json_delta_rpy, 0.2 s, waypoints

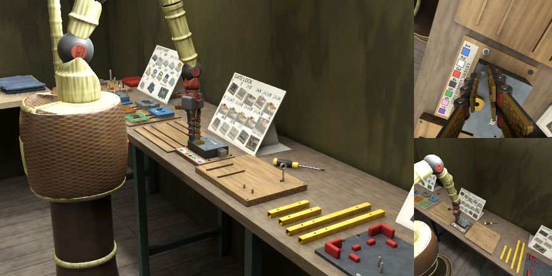R 486 73 73, 0 0 -100, 75 67 0, 15. Base. Camera -19 -1983 801, 25 91 -33, 96 -27 -1

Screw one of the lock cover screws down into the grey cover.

{"arm": {"position": {"x": 1.9, "y": 5.6, "z": -0.6}, "rotation": {"roll": -0.1, "pitch": 0.2, "yaw": 56.8}}}
